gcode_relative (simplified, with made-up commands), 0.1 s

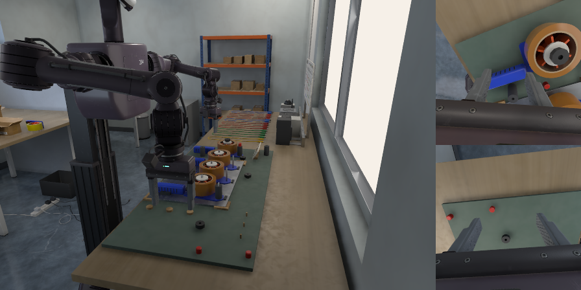R 440 -416 182, 0 -1 -100, -100 0 0, 84. L 308 420 130, 0 -1 -100, 91 -42 1, 52. Base. Camera 709 -1007 551, -23 92 -32, 97 24 -1

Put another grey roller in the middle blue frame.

T1 G91 G1 X0.0 Y-1.6 Z-0.7
T2 G91 G1 X0.0 Y-1.5 Z0.7
M100 (base) 0.0 -0.3 0.0
